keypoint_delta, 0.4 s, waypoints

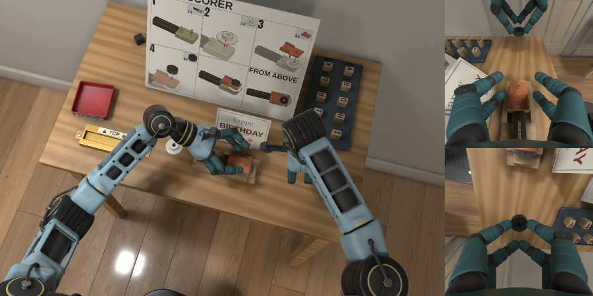R 190 1045 344, 14 99 -2, 15 0 99, 21, tips 18 -18 131, 19 20 131, -19 6 127, -19 -6 127. L 40 1082 383, 83 50 -23, -27 0 -96, 49, tips 19 32 131, 19 -32 131, -19 -32 131, -19 32 131. Base. Camera 1964, 0 94 35, 100 0 0

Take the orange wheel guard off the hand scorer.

R500500500502500514498500486t500513496i500479492m500493497r500507496 L499518501501500504499500496t500500500i500500500m500500500r500500500 B500500500
